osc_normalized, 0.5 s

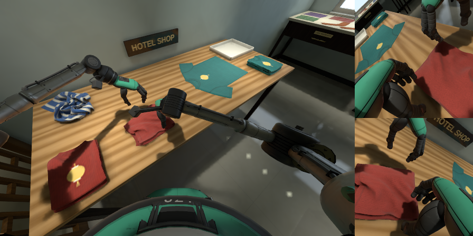R 420 68 907, -2 8 -100, 96 29 0, 54, tips 15 12 125, 21 81 126, 4 82 125, -13 82 122, -28 83 109. L 530 204 903, -7 -3 -100, -32 95 -1, 54, tips 15 -12 124, 21 -81 125, 4 -81 125, -12 -81 122, -27 -84 109. Base. Head 0 48. Camera 117 0 1322, 60 0 -80, 0 -100 0

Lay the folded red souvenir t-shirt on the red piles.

[0.061, -0.064, -0.022, 0.013, 0.004, -0.533, -0.14, 0.000, 0.000, 0.000, 0.000, 0.000, 0.000, 0.000, 0.000, 0.000, 0.000, 0.000, 0.000, 0.000, 0.000, 0.000, 0.118, -0.142, -0.009, -0.002, 0.006, -0.086, -0.12, 0.000, 0.000, 0.000, 0.000, 0.000, 0.000, 0.000, 0.000, 0.000, 0.000, 0.000, 0.000, 0.000, 0.000, 0.000, 0.000, 0.000, 0.000, 0.000, 0.000]
